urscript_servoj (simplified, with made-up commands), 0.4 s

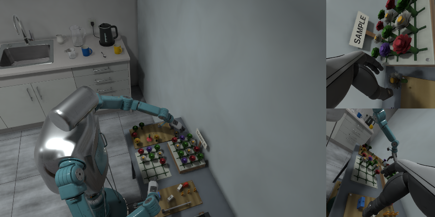R joints 28 49 -30 105 94 -66 -53, 412 -186 193, 5 25 -97, 19 95 26, 96, tips 15 -12 123, 21 106 124, 4 106 125. L joints 54 34 -57 58 43 -41 -8, 640 335 100, 17 32 -93, -89 45 0, 54, tips 15 -12 124, 21 -81 126, 4 -81 125. Torso joints 427. Base. Camera 343 -749 1424, 11 70 -70, 99 -9 6
right: servoj([0.4850, 0.8566, -0.5152, 1.8320, 1.6484, -1.1495, -0.9232])
right: rq_move(0)
right: set_thumb([0.015, -0.012, 0.123])
right: set_index([0.021, 0.106, 0.124])
right: set_middle([0.004, 0.106, 0.125])
left: servoj([0.9457, 0.5966, -0.9955, 1.0153, 0.7446, -0.7127, -0.1401])
left: rq_move(110)
left: set_thumb([0.015, -0.012, 0.124])
left: set_index([0.021, -0.081, 0.126])
left: set_middle([0.004, -0.081, 0.125])
set_torso([0.427])
set_base([0.000, 0.000, 0.0000])

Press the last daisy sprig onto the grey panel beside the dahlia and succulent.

left: servoj([0.9296, 0.5384, -0.9995, 0.8861, 0.7759, -0.6317, -0.2024])
left: rq_move(125)
left: set_thumb([0.015, -0.016, 0.124])
left: set_index([0.021, -0.077, 0.126])
left: set_middle([0.004, -0.078, 0.125])
